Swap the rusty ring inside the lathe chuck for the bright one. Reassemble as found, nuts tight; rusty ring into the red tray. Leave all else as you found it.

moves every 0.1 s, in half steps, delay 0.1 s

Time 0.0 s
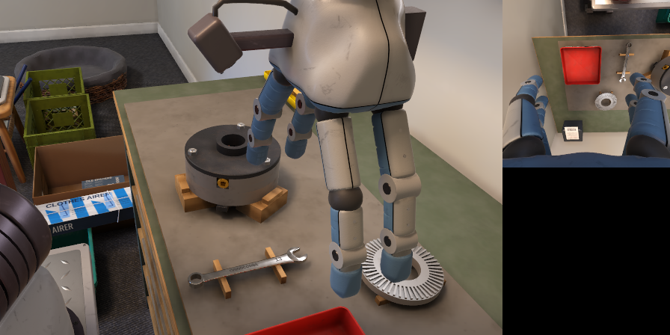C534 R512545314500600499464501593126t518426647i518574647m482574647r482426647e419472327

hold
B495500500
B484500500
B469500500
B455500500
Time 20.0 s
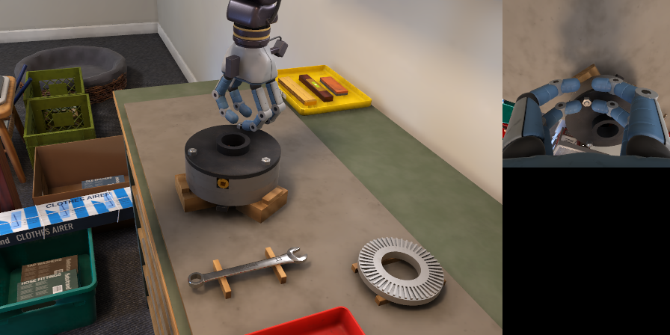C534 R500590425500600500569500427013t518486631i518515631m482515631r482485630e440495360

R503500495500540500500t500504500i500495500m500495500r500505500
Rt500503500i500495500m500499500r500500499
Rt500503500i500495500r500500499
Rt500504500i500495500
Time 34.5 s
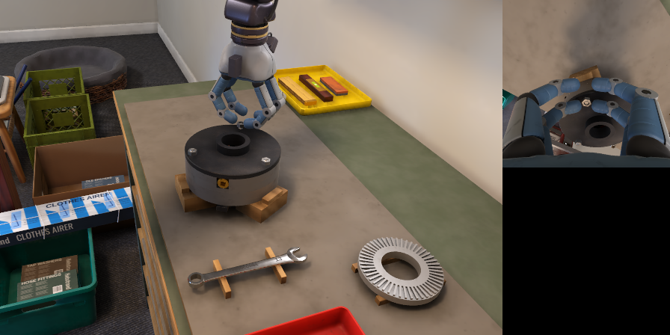C534 R499589425500600500582500443015t518485631i518515631m482516631r482485631e439495361

R507500488500586500500t500506500r500505500
R503498495500540500500t500504500i500495500m500495500r500502500
Rt500503500i500495500m500498500r500500499
Rt500503499i500495500m500500499
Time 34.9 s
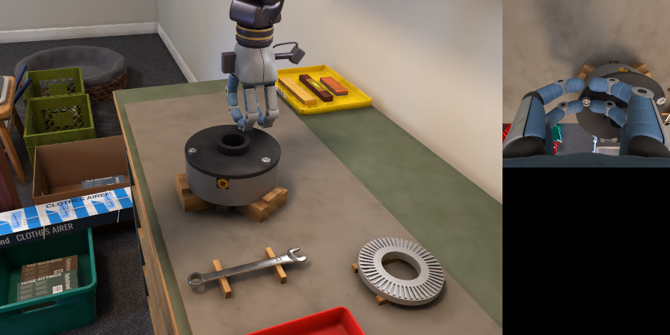C534 R501589424500600500536500407004t518491631i518511631m482512631r482488631e440494359

Rt500504499i500495500m500500499
Rt500500499i500498499m500496498r500504499
Rt500502497i500495496m500492496r500507497
Rt500500499i500499498m500495499r500504499
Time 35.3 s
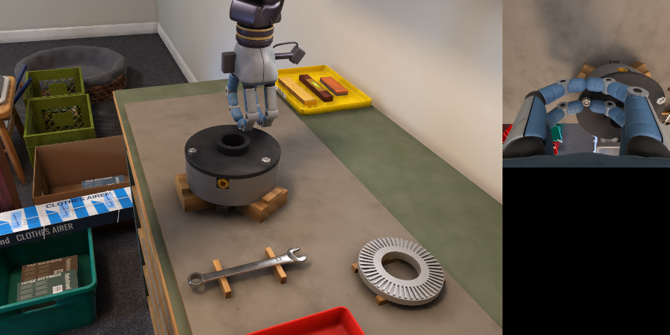C534 R501589424500600500537500407000t518493631i518507631m482512631r482488630e440494359

Rm500495498
R499502502500476500500
R494502510500432500500i500499499r500504498
R489502513500400500500t500502499i500497498m500494497r500506497
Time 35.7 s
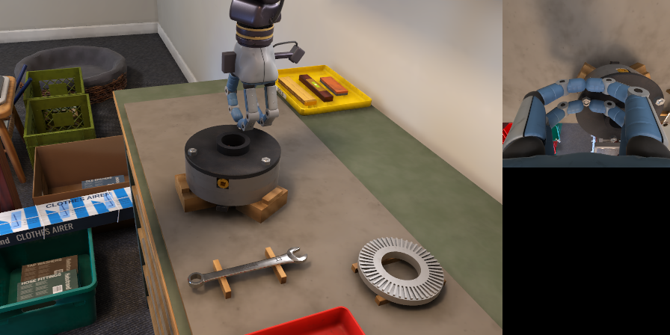C534 R501589424500600500543500410000t518493630i518507630m482511631r482488631e440494360

R486502512500390500500t500505497i500492495m500489494r500510494
R485502508500390500500
R483502506500390500500t500500499i500499500m500495498r500504498
R482502502502390500500t500499500
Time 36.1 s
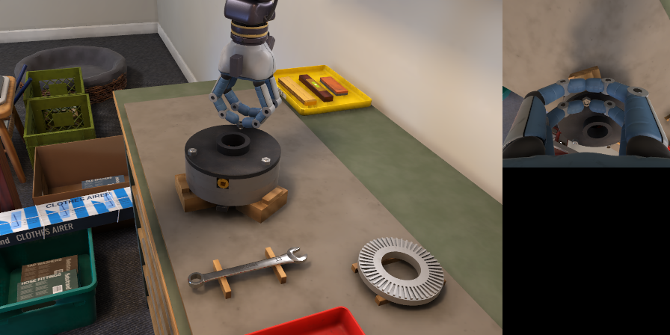C534 R498589426500600500594500467000t518494629i518505629m482512631r482488631e439494361

R481502498502390501500i500501500
R483502496500390502500i500499500
R484502492500390500500
R488502493500414500500i500500499m500496498r500503499
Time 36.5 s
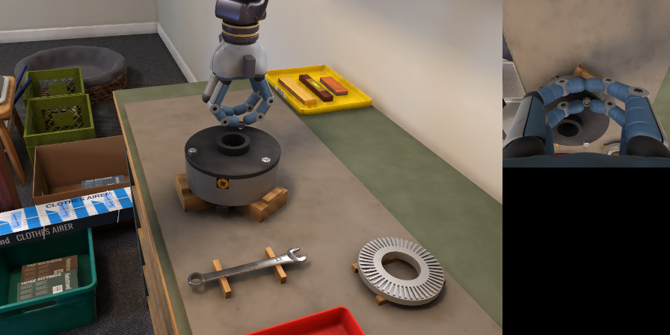C534 R495589426500600500588500548000t518492630i518507630m482512631r482488631e437493360

R495502497500458502500t500497500i500504500m500499498r500500499
R500502502500514502500t500494501i500508501m500502499r500497500
R508500506500570500500t500493501i500508501m500503500r500497500
R512500507500602500500m500504501
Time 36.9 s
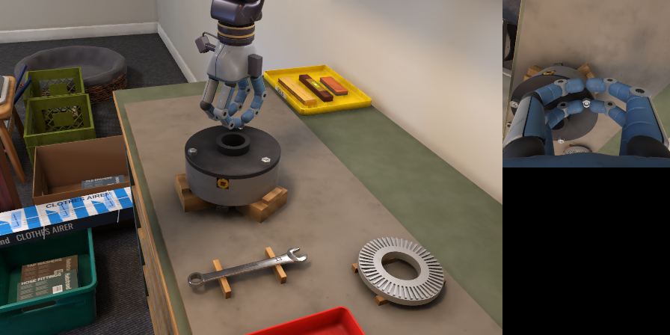C534 R494589425500600500568500573004t518490630i518509630m482512630r482488630e436492359

R516500506500610500500m500502500r500498500
R517500502500610500500
R518500500498612499500
R518500496498612500500
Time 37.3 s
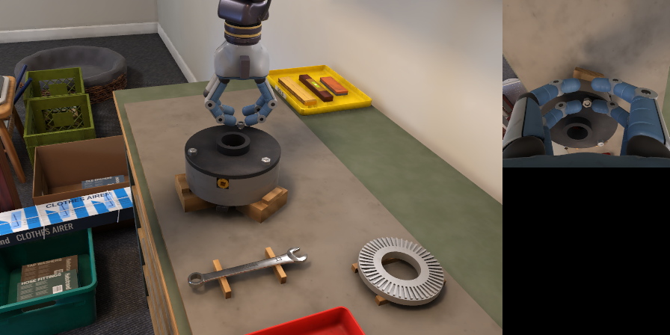C534 R497589426500600500600500503014t518485631i518515630m482515631r482485631e438494361

R515500492500610500500
R512498491500610498500t500505500i500497500m500497500r500503500
R510500489500610498500t500506500i500495500m500495500r500505500
R508500490500586500500
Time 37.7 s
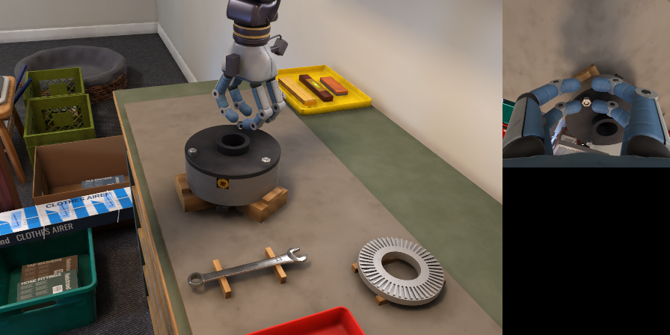C534 R500589425500600500569500427013t518486631i518515630m482515630r482485630e439495360

R504500493500540500500t500504500i500495500m500495500r500505500
Rt500503500i500495500m500500499r500501500
Rt500503500i500495500m500500499r500500499
Rt500504500i500495500m500500499r500500499
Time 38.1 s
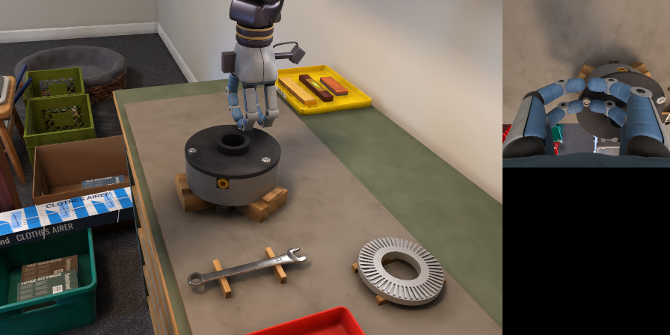C534 R501589424500600500536500407001t518492631i518509631m482512631r482488631e440494360

Rt500500499i500498499m500497499r500504499
R497500505500474500500t500500498i500498498m500496499r500505498
R494500510500432500500
R490500511500402500500r500504498
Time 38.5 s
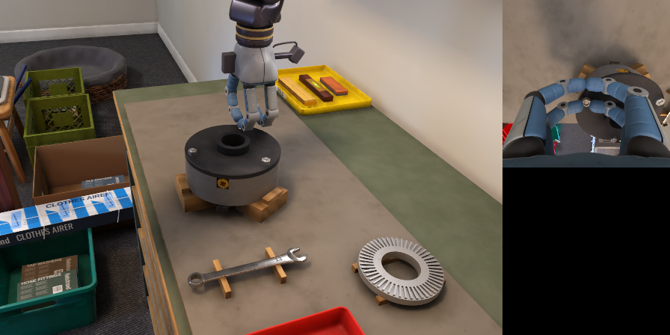C534 R501589424500600500544500410000t518493631i518506631m482512631r482488631e440494360

R486500512500392500500i500499499
R483500508500390502500
R482500504500388502500
R482500502502388500500
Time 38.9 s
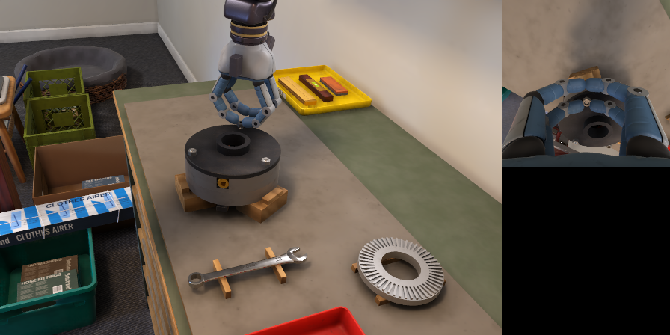C534 R498589426500600500594500466000t518493630i518506630m482512631r482489631e439494361

R483500498502390500500
R485500495500390500500
R486500491500390500500
R488502493500414502500t500500499i500500499m500496498
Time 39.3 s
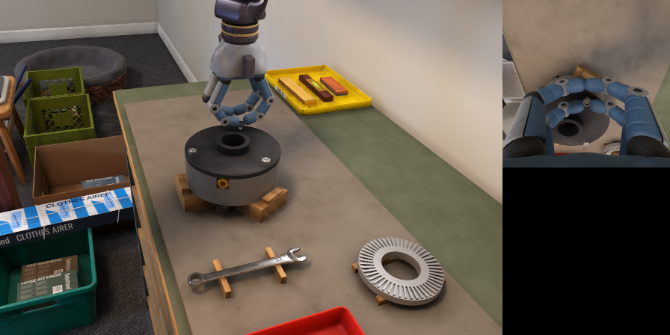C534 R495589426500600500588500548000t518493630i518506630m482512631r482489631e436493360

R495502497500458502500t500497500i500504500m500499498r500500499
R500502502500514500500t500494501i500507501m500502499r500497500
R508500506500570500500t500493501i500508501m500503500r500496500
R514500507498602500500m500503500
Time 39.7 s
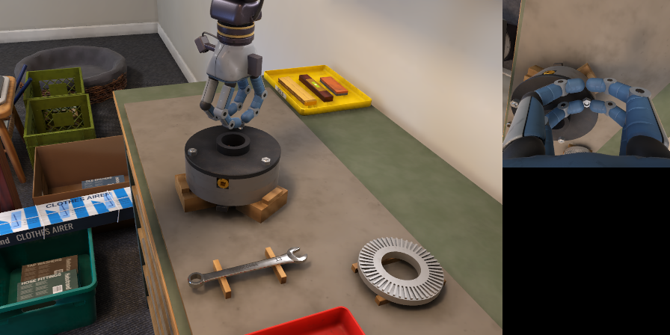C534 R493589425500600500568500573003t518490630i518509630m482513630r482488630e436492359

R516500506498610500500
R517500504500610500500
R518498500500612500500
R516500496500612500500
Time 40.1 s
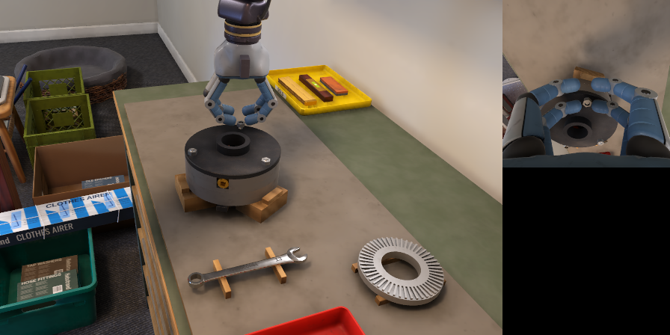C534 R497589426500600500600500503014t518485630i518515630m482515630r482485631e438494361

R515502492500610498500
R514500490500610498500t500504500i500497500m500497500r500504500
R511500487498610500500t500506500i500495500m500495500r500505500
R506500490500586500500r500505500
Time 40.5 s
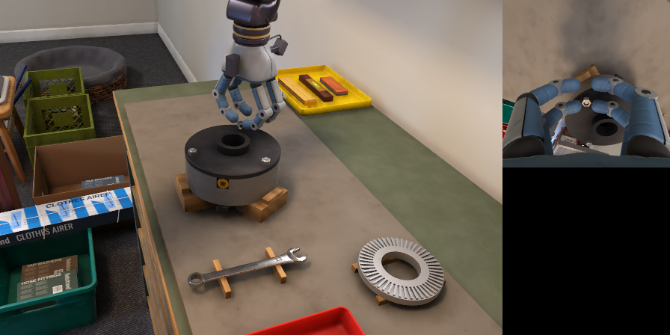C534 R500589425500600500569500427013t518485630i518515630m482515630r482485631e439495360

R503500495500542500500t500504500i500495500m500495500r500505500
Rt500503500i500495500m500499500r500499500
R500502500500498500500t500503500i500495500m500500499r500499499
R500502500t500503500i500495500m500500499
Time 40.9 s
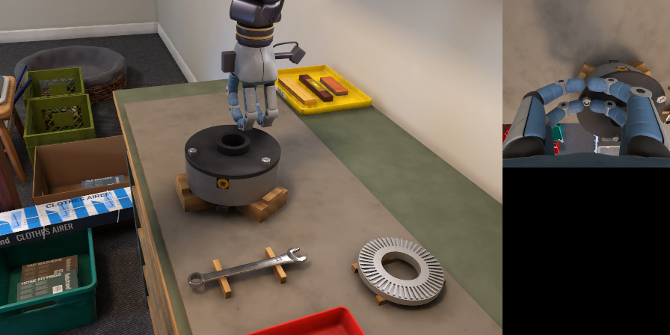C534 R501589424500600500535500407001t518492630i518509631m482512631r482488631e440494360

Rt500499500i500499500m500499500r500501500
Rt500501498i500496497m500495498r500505498
Ri500497498
Rt500504497i500493496m500491496r500509496
R499500502500476500500t500501500i500498499m500496498r500505498
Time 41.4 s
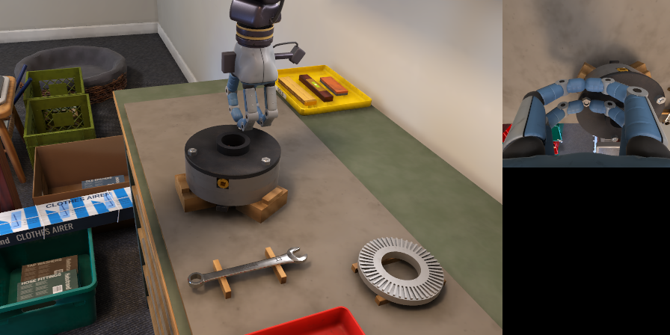C534 R501589424500600500537500407000t518493630i518506630m482512631r482488631e440494360

R494500510500432500500t500501500
R491500513500400500500m500496498
R486500512500390500500
R486500510500390500500
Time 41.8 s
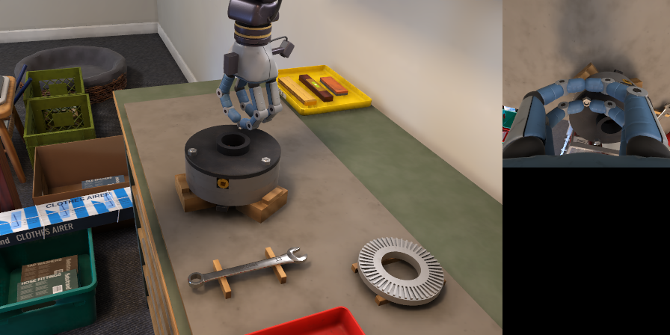C534 R500589425500600500573500432000t518492630i518505630m482512631r482488631e439495360

R483500506502390500500
R482500502502390501500
R483500498500390502500r500504498
R485500495500390500500
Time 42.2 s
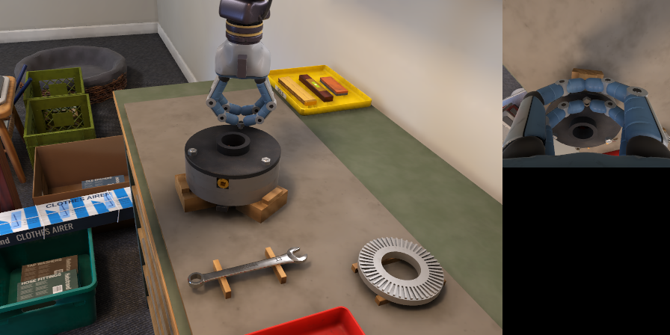C534 R496589426500600500600500508000t518492630i518505630m482512631r482489631e438494360

R486500493500390500500
R488500493500414500500t500501499i500499499r500503498
R495502497500458500500t500497500i500503500m500499499r500500499
R500502502500514500500t500494500i500508500m500502499r500497499
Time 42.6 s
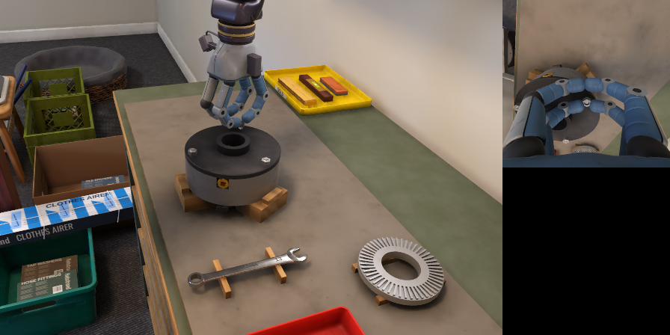C534 R494589425500600500566500575000t518492630i518506630m482512631r482489631e435492359

R508500506500568500500t500493501i500509501m500503500r500496500
R512500507500602500500m500503500
R516500506500612500500
R517500504500610500500t500499500
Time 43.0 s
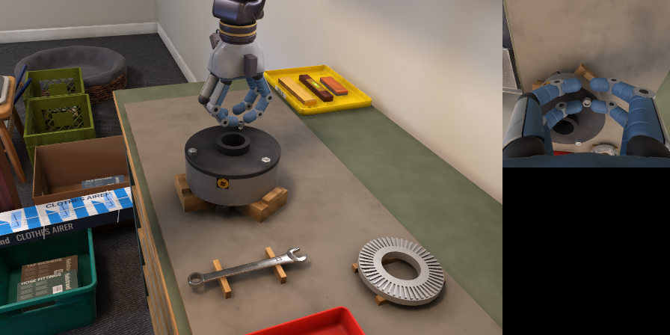C534 R495589426500600500590500543012t518486631i518514631m482514631r482485630e436493360

R518500500500610500500i500501500
R518500496500610500500
R515500492500610500500
R512500491500612500500t500504500i500496500m500497500r500503500
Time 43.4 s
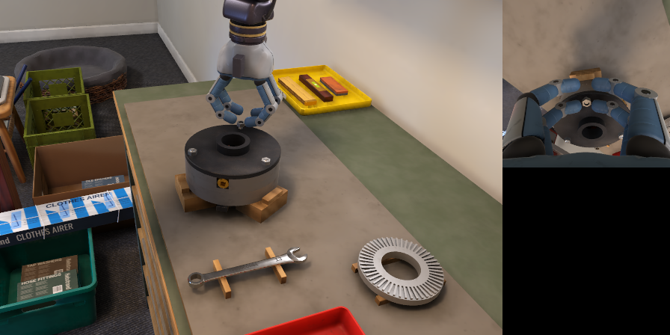C534 R499589426500600500592500462014t518485631i518515631m482515631r482485631e439495361

R511500487498612500500t500505500i500495500m500495500r500505500
R508500490498586500500t500505500i500495500
R503500495500540498500t500504500i500494500m500495500r500505500
Rt500503500i500495500m500499500r500500499
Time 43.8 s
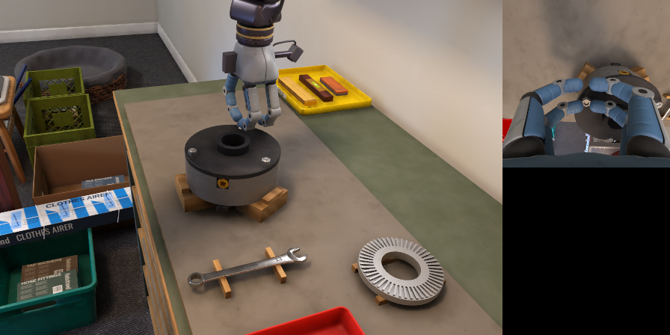C534 R501589424500600500540500408006t518489631i518511631m482512631r482488631e440495360

Rt500503500i500494500r500500499
Rt500504500m500500499r500500499
R500502500500498500500t500502500i500499499m500499499
R497500503500472500500t500501498i500497497m500496497r500504498
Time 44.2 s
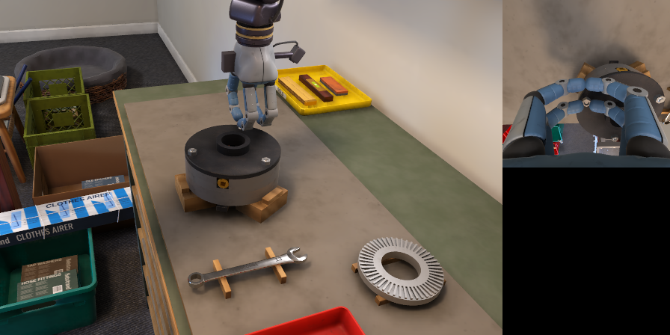C534 R501589424500600500536500407000t518493631i518506632m482512631r482488630e440494360

R494500510500428502500t500500498m500496498
R491500513500398502500
R486500512502388500500m500495498
R483500508502384500500
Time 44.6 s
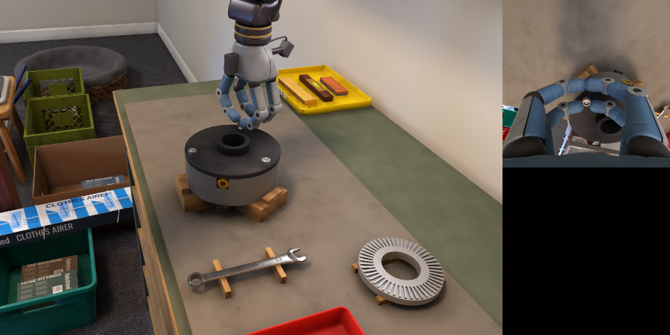C534 R500589425500600500574500433000t518492630i518506630m482512631r482488630e439495361

R483500506500384500500
R482500502500386500500
R483500498500386500500r500503499
R484500494500384502500
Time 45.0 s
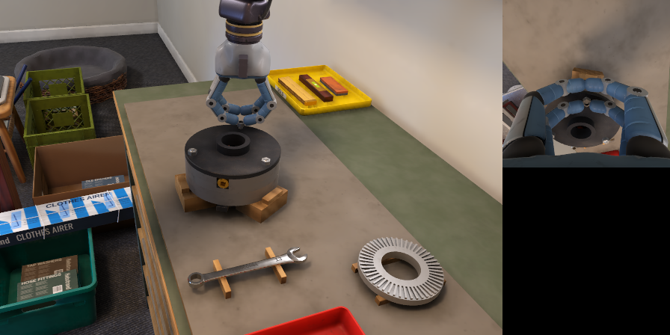C534 R496589426500600500599500513000t518492630i518506630m482512631r482488630e437494361

R485500489500384502500
R487500487502384500500
R490500486502384500500
R495496487500412500500
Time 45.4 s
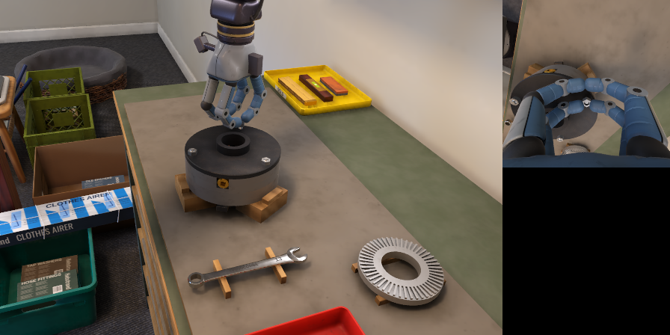C534 R493589424500600500553500585000t518492630i518506630m482512631r482488631e435491359

R499490494498458500500
R500486498
R500484500
R500486500
